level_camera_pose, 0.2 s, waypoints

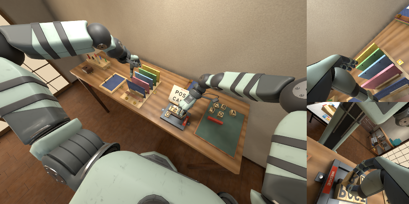R 167 515 259, -2 100 -7, -83 -5 -56, 30, tips 12 18 104, 20 61 105, 5 61 105, -8 36 47. L -100 386 458, 0 100 0, -37 0 -93, 81, tips 13 10 103, 18 -89 104, 3 -89 105, -11 -90 102. Base. Camera 591, 0 84 54, 100 0 0
R542629315498600493417495444030t500500500i500500500m500500500r500500500 L475597365500600500463500407081t500500500i500500500m500500500r500500500 B500500500

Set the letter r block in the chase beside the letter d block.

R533629315498600493434493425015t502511498i499494499m500495499r500501500
